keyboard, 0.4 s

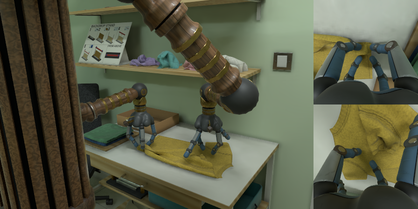R 224 570 1172, 0 100 0, -60 0 80, 42, tips 0 -31 179, 144 0 160, 0 31 179, -146 0 158. L -99 582 1293, 0 100 0, -99 0 -12, 41, tips 0 31 179, 31 0 179, 0 -30 179, -31 0 179. Base. Camera 617, -1 28 96, 100 4 0

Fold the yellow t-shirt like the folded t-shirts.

R> r1 w1 L> d1 w1 x1
